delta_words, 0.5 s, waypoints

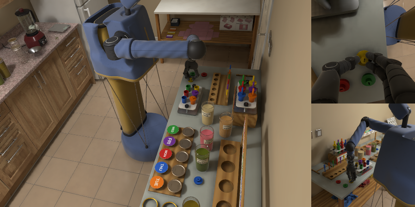R 144 1365 1758, -4 100 2, -85 -5 52, 14, tips 0 -20 177, 15 16 178, -15 18 178. Base. Camera 1397, -8 68 73, 99 11 0

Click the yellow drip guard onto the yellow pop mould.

R right 5 up 38 near 28 ccw 3 close 14t500513495i500492498m500490498 B500500500
